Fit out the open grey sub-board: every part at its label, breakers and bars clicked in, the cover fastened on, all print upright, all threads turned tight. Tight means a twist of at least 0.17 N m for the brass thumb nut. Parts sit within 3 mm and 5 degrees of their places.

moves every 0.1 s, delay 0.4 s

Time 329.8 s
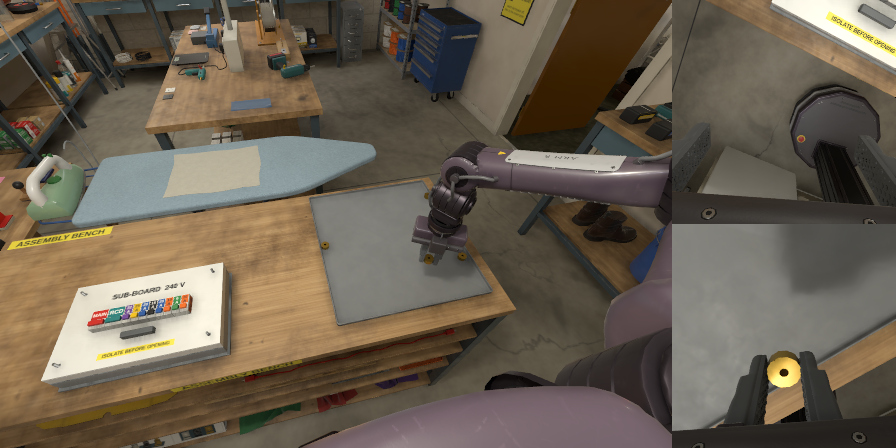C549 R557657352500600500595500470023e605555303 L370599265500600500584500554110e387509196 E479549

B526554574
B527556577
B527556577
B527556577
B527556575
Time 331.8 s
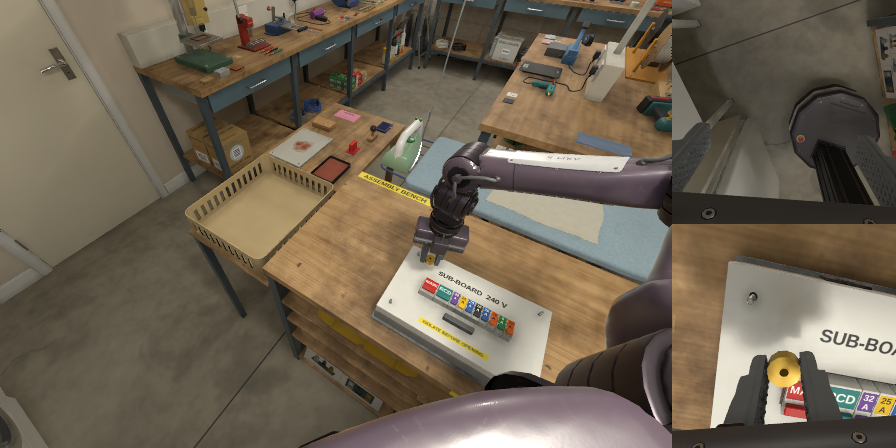C549 R559657352500600500595500470023e605555304 L372599265500600500584500554110e388509194 E479549

hold
hold
R501496502500481500500
R499493505500462500500
R498493507500456500500
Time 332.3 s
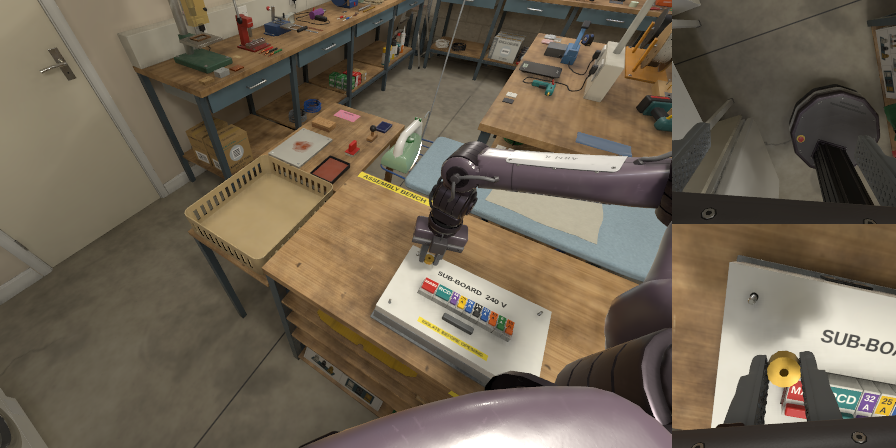C549 R559657352500600500595499470023e605555304 L372599265500600500584500554110e389509194 E479549

R498495509500456500500
R499497509500456500500e491493508
R499499509500456500500
R499499510500456501500
R498500509500456501500
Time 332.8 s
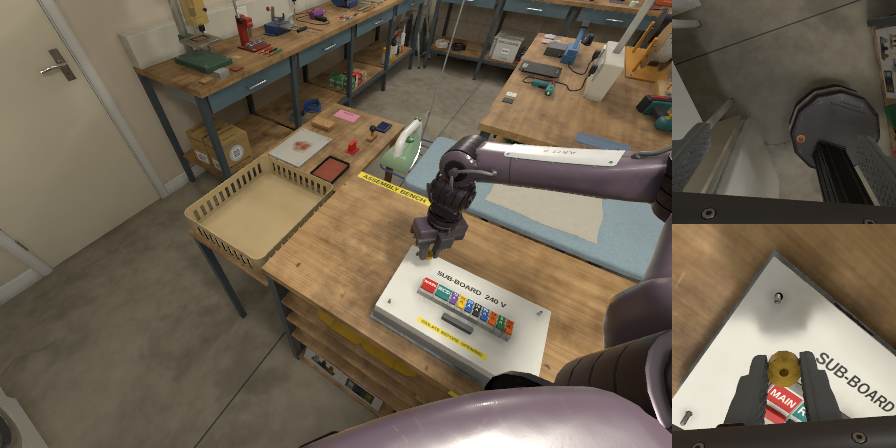C549 R558655355501600500597499524023e604554305 L371599265500600500584500554110e388509194 E479549

R498500509501456500500
R499502509501456500500
R499504508500456500500
R499506506500457500500
R499508503500464500500
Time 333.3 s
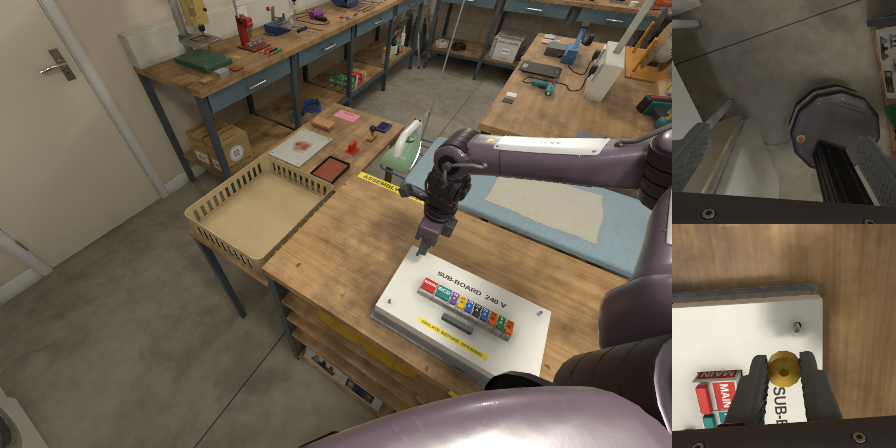C549 R557655360500600500547500588023e600551309 L371599265500600500584500554110e388509194 E479549

R500508500500474500500
R501505499500486500500
hold
hold
hold
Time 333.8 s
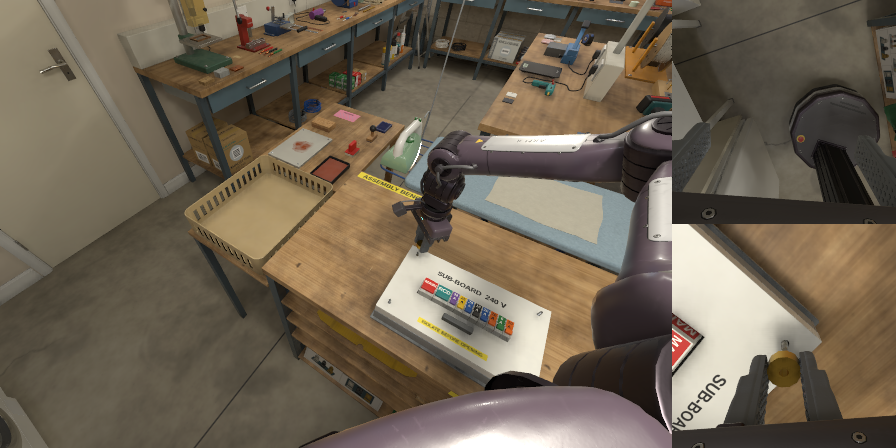C549 R557659364500600500470500595023e595551312 L372599265500600500584500554110e388509194 E479549

R500505498
R499510498
R499509499
R500505500
R501504499
R501504499
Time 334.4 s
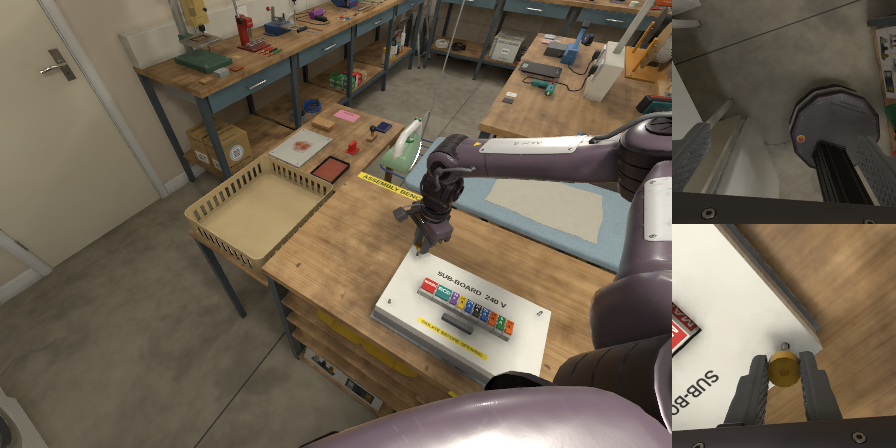C549 R557660364500600500466500594023e594551313 L372599265500600500584500554110e388509194 E479549

hold
R500500499
hold
hold
hold
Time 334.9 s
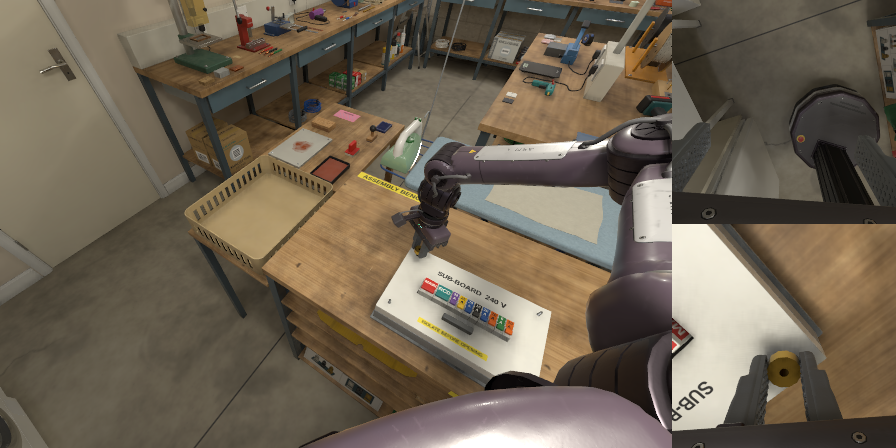C549 R557664364500600500466500594023e593553314 L371599265500600500584500554110e388509194 E479549

R500503499
R500506498
R501505498
R501503499500504500500
R500502498500524501500
R500501498500546500500
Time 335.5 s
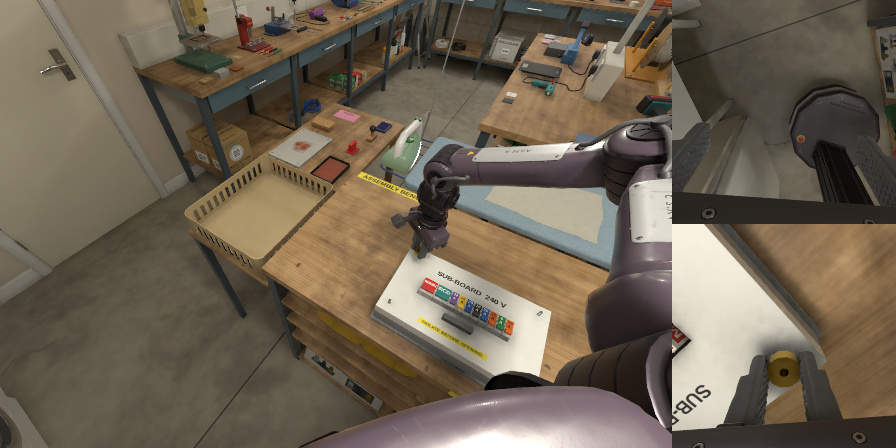C549 R556666364500600500466500594023e593553314 L371599265500600500584500554110e388509194 E479549

R500501498499555500500
R500501498500557501500
R501500498500558501500
R501500498499558500500
R501500498500558500500
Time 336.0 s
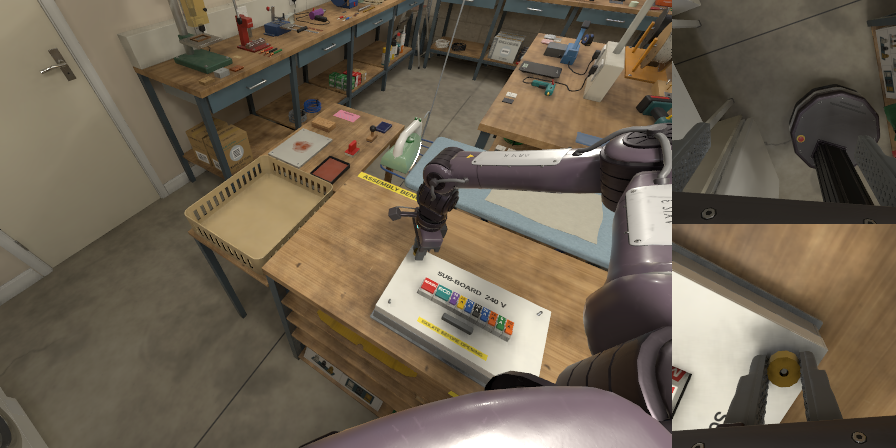C549 R556667364500600500512500599023e593556314 L371599265500600500584500554110e388509194 E479549

R500500498500558500500
R500500498500557500500e498505501
R500500498500557501500
R500500498500557500500
R501500498500557500500
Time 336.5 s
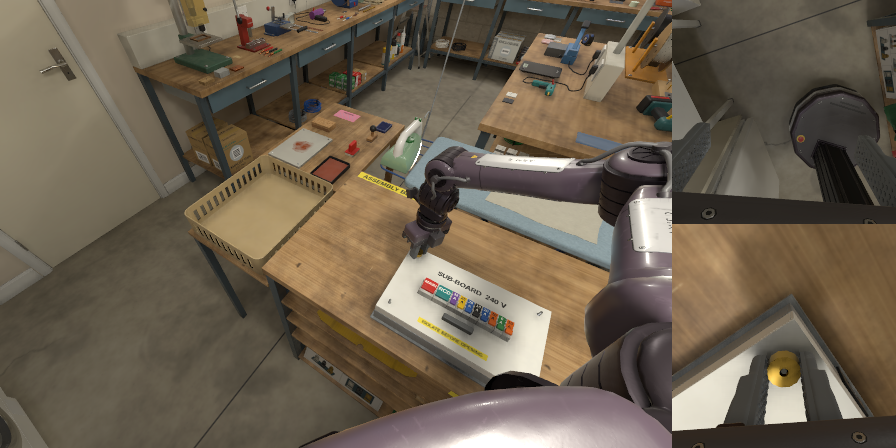C549 R557667364500600500597500524023e596562312 L372599265500600500584500554110e388509194 E479549

R501500498500557501500
R501500498500557500500
R501500498500558500500e498505501
R500500498500558501500
R500500498500557500500
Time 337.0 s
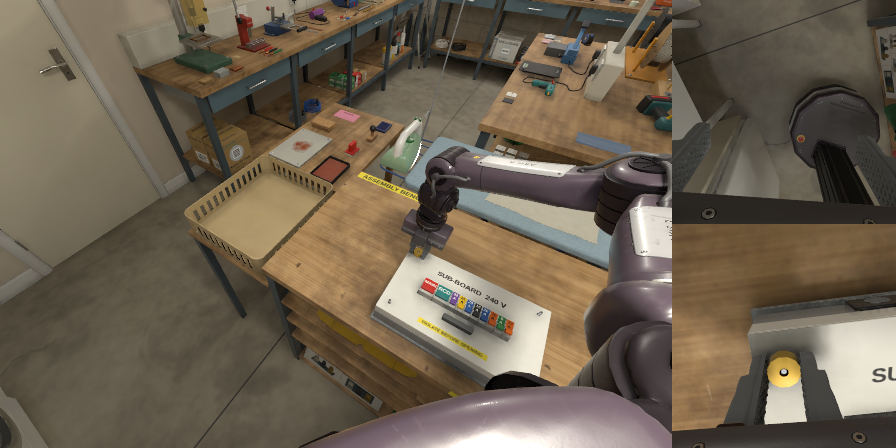C549 R557667364500600500574500433023e596564311 L372599265500600500584500554110e388509194 E479549

R500500498500557500500
R501500498500557500500
R501500498500557500500e498503501
R501500498500557500500
R501500498500557500500
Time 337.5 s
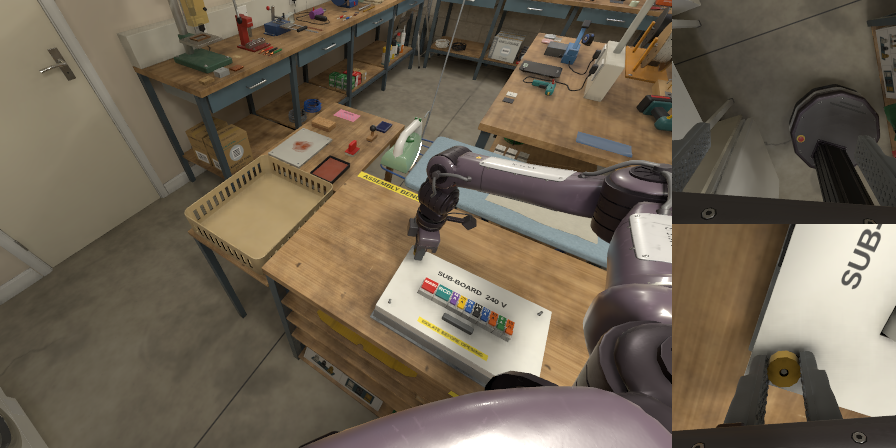C549 R556667364500600500474500404023e597567310 L372599265500600500584500554110e388509194 E479549

R501500498500557500500
R501500498500553500500
R501500498500533500500
R500500498500511500500
hold
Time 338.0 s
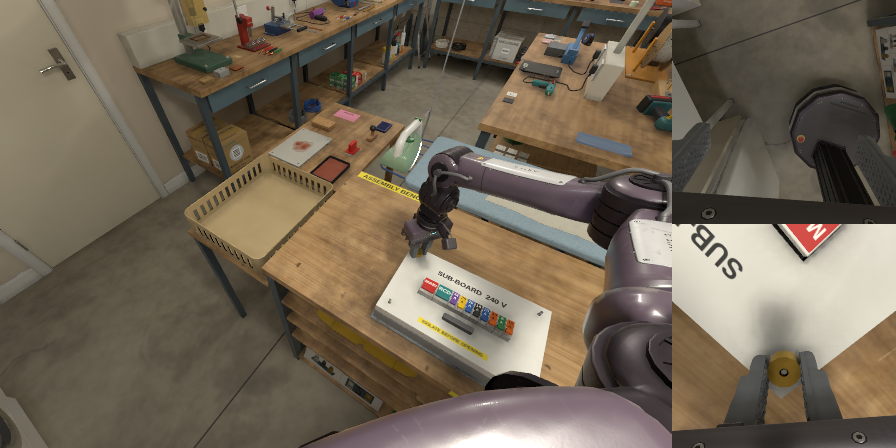C549 R557667364500600500402500479023e597570309 L372599265500600500584500554110e389509194 E479549

R501500498500500500500
R501500498500500500511
hold
hold
hold
R500499500500495500500
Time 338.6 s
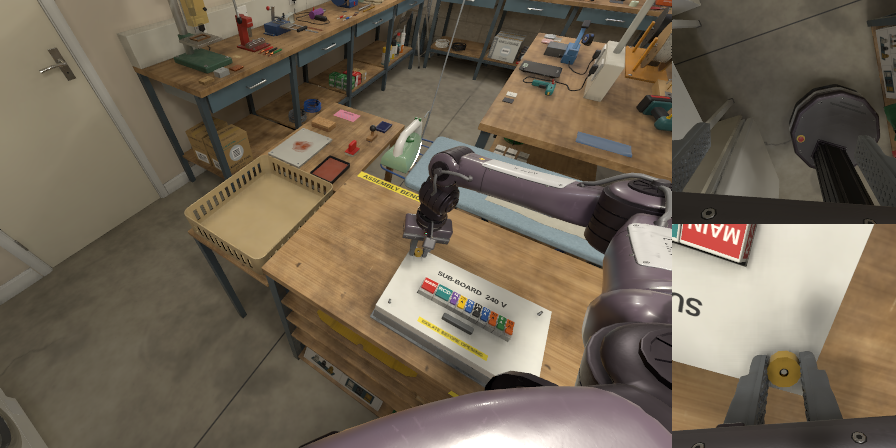C549 R557667364500600500402500520023e597571308 L372599265500600500584500554110e389509194 E479549

R499499500500476500500
R499499500500455500500
R500499499500446501500e498493503
R501499499500444501500
R501498499501444500500
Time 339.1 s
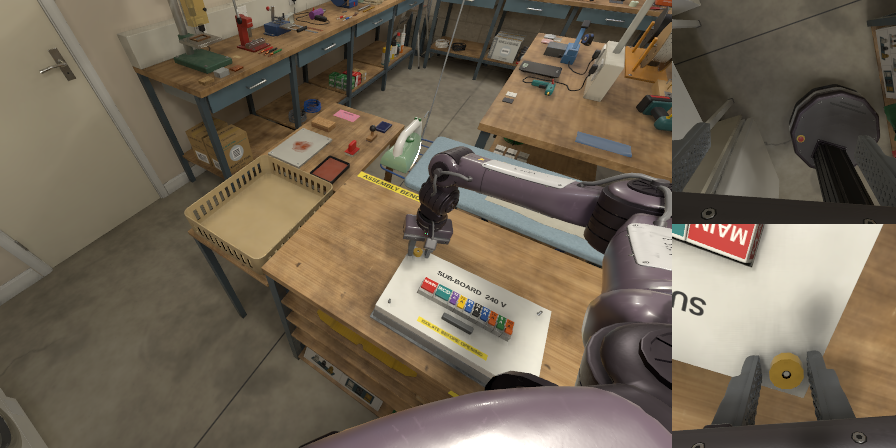C549 R557667364500600500401500512034e597571309 L371599265500600500584500554110e388509194 E479549

R500499499501444500500
R500500499500444500500
R500499499500444500500e496493505
R500499499500444500500
R500499499501445500500
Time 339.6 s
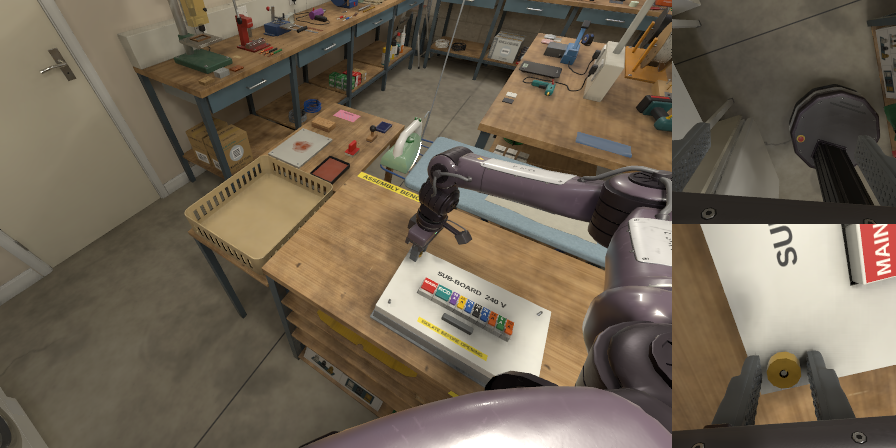C549 R557667364500600500439500421034e597569309 L371599265500600500584500554110e388509194 E479549

R500500498500445500500
R501499499500444500500
R500499499500444500500
R500499499500444500500e495492505
R500499499500444501500
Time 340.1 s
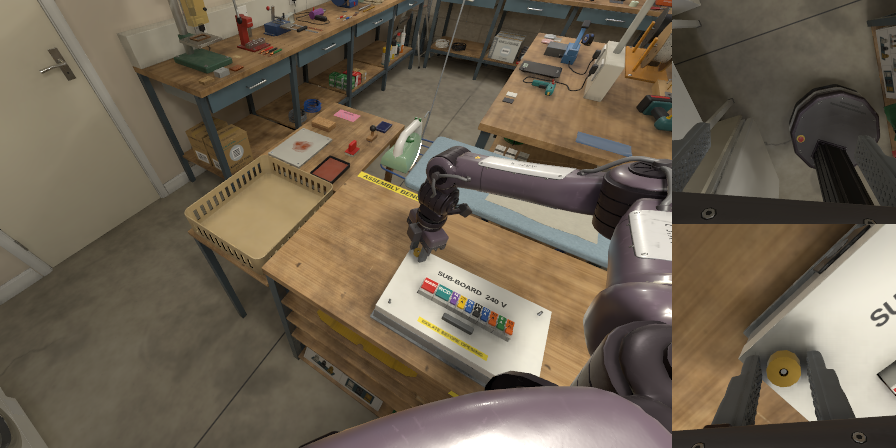C549 R557667364500600500540500408034e597566310 L371599265500600500584500554110e389509194 E479549

R501499499501445501500
R501500499501445500500
R501499499500444500500
R500499499500444500500e494491505
R500500499500444500500
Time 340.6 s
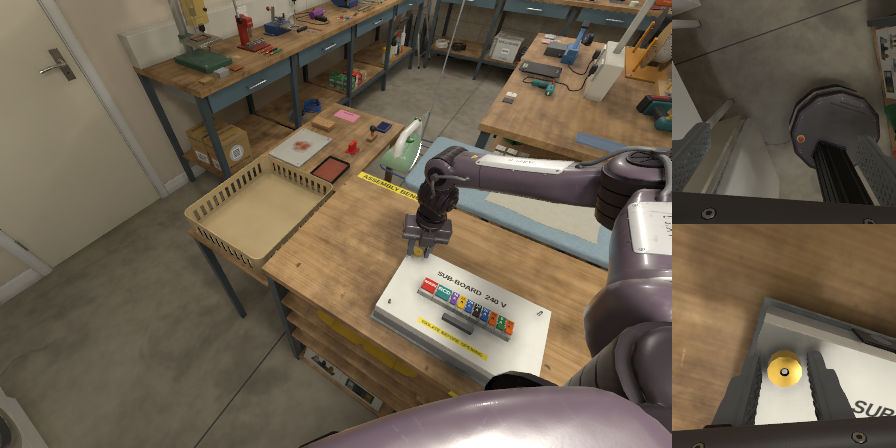C549 R556667364500600500600500492034e596562312 L371599265500600500584500554110e388509194 E479549

R500499499500444500500
R500499499500448500481
R501499498500468500500
R501499499500489500500
hold
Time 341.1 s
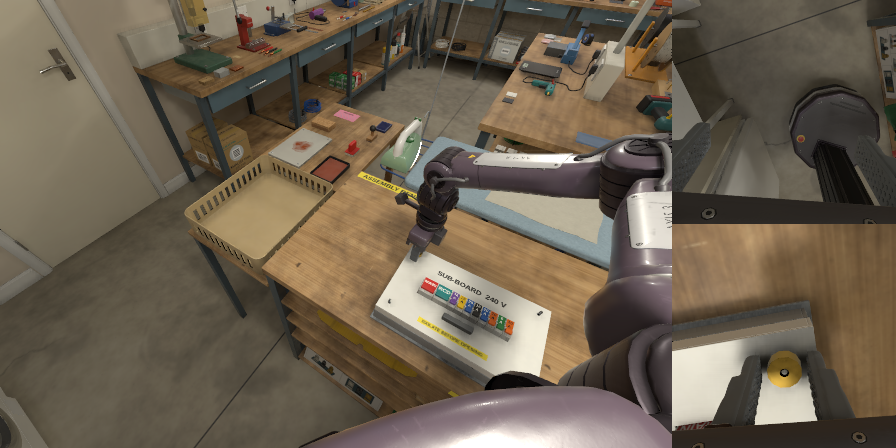C549 R556667364500600500555500583034e594558313 L371599265500600500584500554110e388509194 E479549

hold
hold
hold
hold
hold
hold
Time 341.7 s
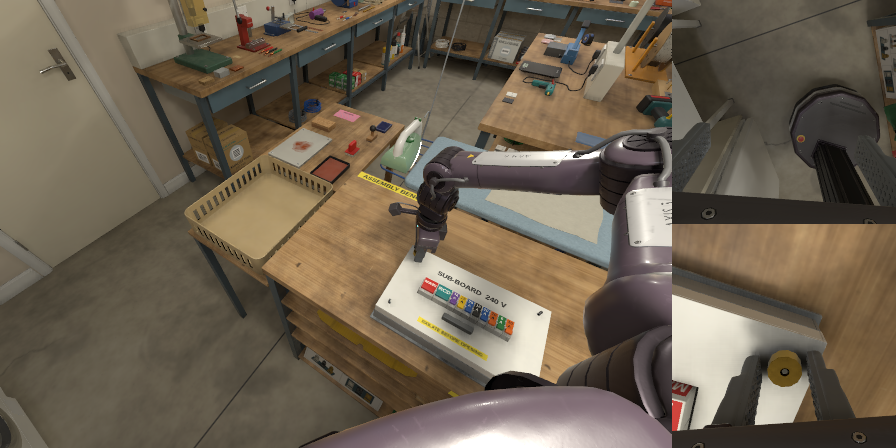C549 R557667364500600500519500598034e593557314 L371599265500600500584500554110e388509194 E479549

R500499498500504500500
R500499498500524500500
R500499498500545500500
R500499498500554500500
R500499499501555500500
